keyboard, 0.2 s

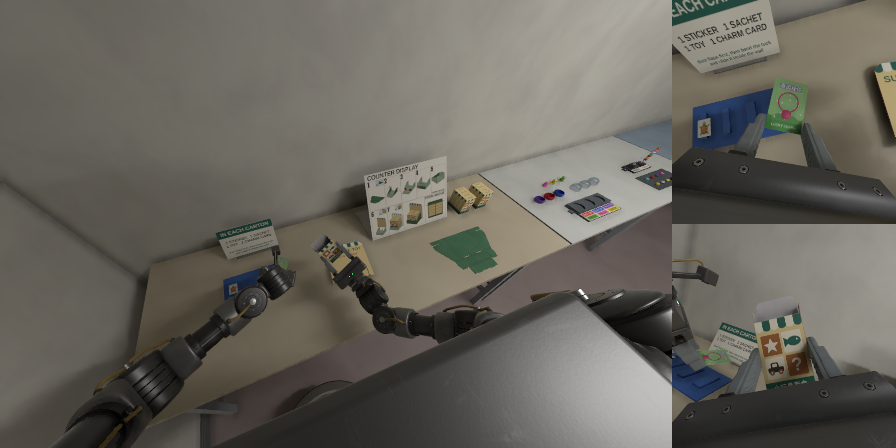R -17 650 439, -66 -25 70, 71 -48 51, 60. L -206 730 401, -19 80 57, 97 25 -2, 50. Base. Camera 1634, 0 75 66, 100 0 0

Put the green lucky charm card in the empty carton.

R> x3 L> d10 r24 s5 k1 e14 j11 x1
